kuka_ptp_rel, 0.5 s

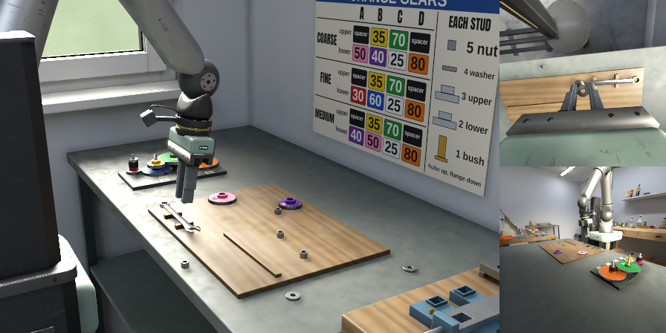R joints 65 19 -14 127 9 45 5, 129 -344 94, 0 18 -98, 100 0 0, 21. Torso joints 513. Base. Camera -875 54 506, 84 -45 -32, -48 -88 -1

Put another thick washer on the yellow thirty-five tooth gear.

PTP_REL {A1 -5.90, A2 10.37, A3 6.02, A4 -17.13, A5 3.80, A6 13.73, A7 11.26}
GRIP(0.0)
